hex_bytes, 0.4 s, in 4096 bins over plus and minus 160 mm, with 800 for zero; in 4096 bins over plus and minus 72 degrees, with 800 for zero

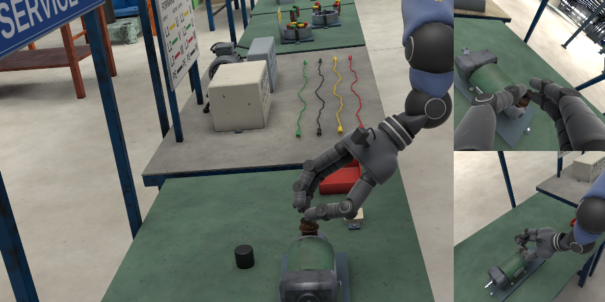R 73 513 989, -83 54 -14, -40 -41 82, 5, tips 0 -17 176, 15 9 177, -15 13 179. Base. Camera 667, -5 37 93, 99 14 0

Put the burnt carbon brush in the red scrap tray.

9438C1702800800800FFF800800800800800800800800800800800800
